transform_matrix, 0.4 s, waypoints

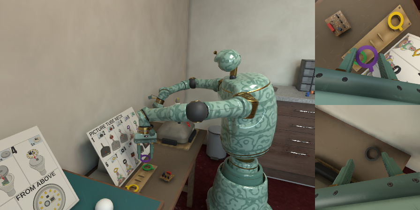R 647 -254 91, 39 18 -90, 40 -92 -1, 66. L 599 349 105, -5 27 -96, 94 35 5, 51. Base. Camera 431 1243 665, 11 -95 -30, -99 -12 0
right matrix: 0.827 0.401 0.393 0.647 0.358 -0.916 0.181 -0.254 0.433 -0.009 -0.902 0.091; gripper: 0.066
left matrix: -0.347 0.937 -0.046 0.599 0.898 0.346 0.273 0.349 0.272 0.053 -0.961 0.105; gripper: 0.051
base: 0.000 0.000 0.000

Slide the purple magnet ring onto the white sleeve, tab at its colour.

right matrix: 0.790 0.410 0.457 0.655 0.354 -0.912 0.207 -0.261 0.501 -0.002 -0.865 0.067
left matrix: -0.053 0.998 0.034 0.589 0.956 0.041 0.289 0.318 0.287 0.048 -0.957 0.138; gripper: 0.041
